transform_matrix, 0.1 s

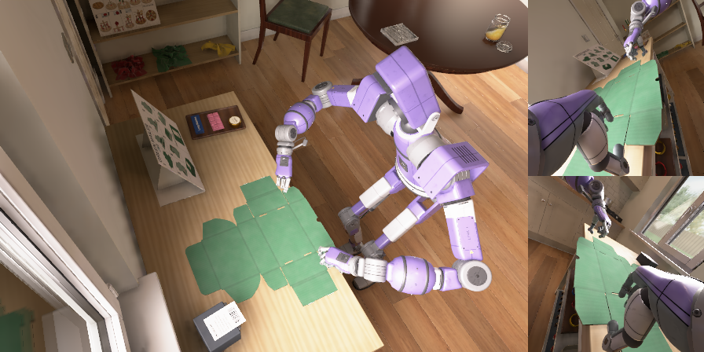R 445 -183 34, 11 21 -97, 49 84 24, 28, tips 17 17 107, 16 77 107, 6 44 74, -10 40 66. L 453 182 34, 12 -21 -97, -49 84 -24, 27, tips 16 -18 106, 16 -76 108, 6 -43 75, -10 -40 66. Base. Camera 962 622 1377, -27 -53 -80, -90 43 3
right matrix: -0.865 0.488 0.115 0.445 0.502 0.839 0.209 -0.183 0.006 0.238 -0.971 0.034; gripper: 0.028; thumb: 0.017 0.017 0.107; index: 0.016 0.077 0.107; middle: 0.006 0.044 0.074; ring: -0.010 0.040 0.066
left matrix: -0.864 -0.488 0.123 0.453 -0.503 0.838 -0.212 0.182 0.001 -0.245 -0.970 0.034; gripper: 0.027; thumb: 0.016 -0.018 0.106; index: 0.016 -0.076 0.108; middle: 0.006 -0.043 0.075; ring: -0.010 -0.040 0.066
base: 0.000 0.000 0.000

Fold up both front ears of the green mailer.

right matrix: -0.865 0.488 0.115 0.445 0.502 0.839 0.209 -0.184 0.005 0.239 -0.971 0.029; thumb: 0.017 0.017 0.106; middle: 0.006 0.043 0.075
left matrix: -0.864 -0.488 0.123 0.453 -0.503 0.838 -0.212 0.181 0.000 -0.245 -0.970 0.030; thumb: 0.016 -0.017 0.107
